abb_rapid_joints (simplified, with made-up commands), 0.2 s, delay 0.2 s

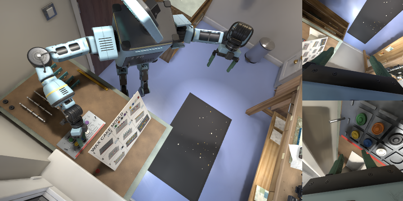R joints -26 102 22 106 63 -34 -32, 513 -505 928, 59 -4 -81, -77 26 -58, 54. L joints 126 62 -54 109 -72 115 -156, 402 325 1279, 29 -17 -94, 51 86 0, 110. Torso joints 456. Base. Camera 746 -341 1974, -32 28 -90, 32 93 18
T_ROB_R: MoveAbsJ [-25.7,102.1,22.1,106.1,63.4,-34.4,-32.0], v10, fine, tool0;
T_ROB_R: g_MoveTo 54.1;
T_ROB_L: MoveAbsJ [125.6,62.2,-54.0,108.8,-71.7,115.1,-156.2], v10, fine, tool0;
T_ROB_L: g_MoveTo 110.0;
Set_torso [456.1];
Set_base [0.0,0.0,0.0];

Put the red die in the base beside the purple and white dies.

T_ROB_R: MoveAbsJ [-21.7,100.3,15.6,107.7,50.4,-25.5,-58.1], v150, fine, tool0;
